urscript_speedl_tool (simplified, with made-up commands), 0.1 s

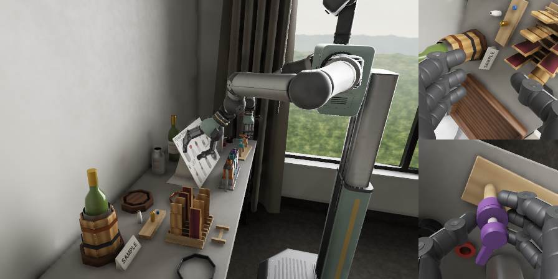R 290 645 1806, 0 100 0, 16 0 -99, 29, tips 0 -20 143, 23 18 144, 0 27 146, -23 18 144. L -47 401 918, -61 79 -3, 78 61 11, 48, tips 0 34 145, 23 -32 147, 0 -32 147, -23 -32 147. Base. Camera 1533, 1 36 93, 100 -3 0

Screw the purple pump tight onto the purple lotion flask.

right: speedl(in_tool([0.000, 0.000, -0.119, 0.00, 0.00, 0.00]), a=5)
right: rq_move(227)
right: set_thumb([0.000, 0.000, 0.000])
right: set_index([0.000, 0.000, 0.000])
right: set_middle([0.000, 0.000, 0.000])
right: set_ring([0.000, 0.000, 0.000])
left: speedl(in_tool([0.000, 0.000, 0.000, 0.00, 0.00, 0.00]), a=5)
left: rq_move(159)
left: set_thumb([0.000, 0.000, 0.000])
left: set_index([0.000, 0.000, 0.000])
left: set_middle([0.000, 0.000, 0.000])
left: set_ring([0.000, 0.000, 0.000])
set_base([0.000, 0.000, 0.00])
